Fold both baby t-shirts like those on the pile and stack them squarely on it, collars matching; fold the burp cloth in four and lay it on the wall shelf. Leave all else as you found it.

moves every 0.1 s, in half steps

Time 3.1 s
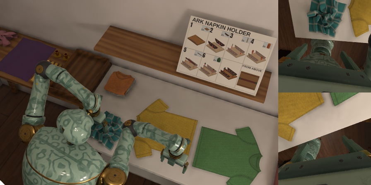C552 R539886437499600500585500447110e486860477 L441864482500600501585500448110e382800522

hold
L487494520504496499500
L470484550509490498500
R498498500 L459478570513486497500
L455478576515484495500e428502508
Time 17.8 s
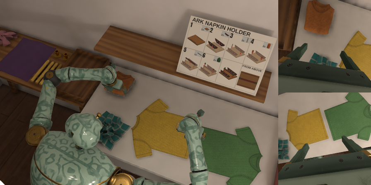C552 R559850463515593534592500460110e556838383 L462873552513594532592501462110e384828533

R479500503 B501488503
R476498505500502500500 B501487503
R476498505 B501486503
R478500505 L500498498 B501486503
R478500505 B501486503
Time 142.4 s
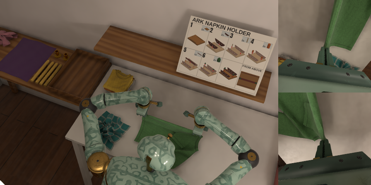C552 R576889488506599513537486592004e622849429 L504889519505599513463514408003e431848501

R513534532491500504500 L513534532491500504500e526530510
R513534532491500504500 L512534534489500504500
R513532532491500504500 L515532530489500504500
R513534532488500505500 L515534530491500504500
R513536532488500505500 L513536532491500504500
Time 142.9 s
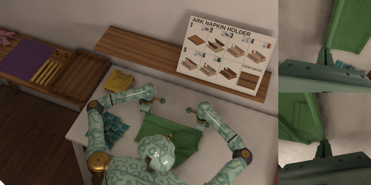C552 R580899497501600502538497593004e617856435 L508899528501600503462503408003e440855504

R513536532491500504500 L513536532489500504500
R513534530491500504500 L513534532489500504500
R512534528489500504500 L513534530490500506500
R509528523491500504500 L511526523493500504500
R506520518493500502514 L506520516493500502515
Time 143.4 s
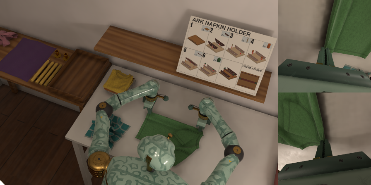C552 R583908505497600492538508592003e610861442 L511908536497600493462492408003e451860505

R505506512500500500508 L504508511498500500509
R504500507504500499514 L504498509504500499509
R504496509507500498500 L506494510507500498500
R503494513509500496510 L505492512509500496500
R505490515512500495500 L505492514512500495500
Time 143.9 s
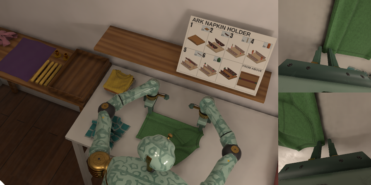C552 R585910509498600495538506592021e608862443 L513909540498600494462494408020e453861505

R507486514512500495500 L505488514514500495504
R504478509514500493500 L504478509514500495500
R501470502516500494507 L501468504516500494504
R495460486514500495500 L495460486514500493500
R489454469509500496500 L487456468509500496500
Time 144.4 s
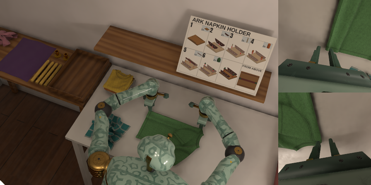C552 R585903510503600507538492592029e612860440 L513903541503600508462508408028e448859505

R480458448 L478458447
R471464431498500501500 L472462429498500501500
R465470415491500504500 L465470415491500504500
R463474413488500505505 L463476413486500505505
R477486443491500504500 L475486443
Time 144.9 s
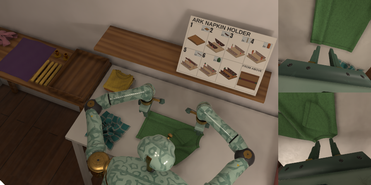C552 R578894492502600506538494592034e620851432 L506894522503600505462506408033e435851503

R493496480493500502496 L491496479495500503497
hold
hold
R499496496500500500500
hold
